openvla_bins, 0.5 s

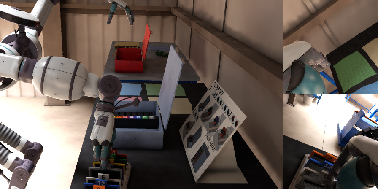R -123 228 1065, -3 95 30, -22 29 -93, 0, tips 21 48 153, 25 69 155, 9 55 79. L -136 -456 2015, -3 94 34, -100 -2 -4, 119, tips 21 13 152, 30 -130 154, 6 -130 154. Base. Camera 1535, 3 -94 -34

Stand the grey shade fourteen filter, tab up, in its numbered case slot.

129 109 121 128 128 128 0 128 128 128 128 128 128 128 128 128 128 128 128 128 128 128 255 128 128 128 128 128 128 128 128 128 128 128 128
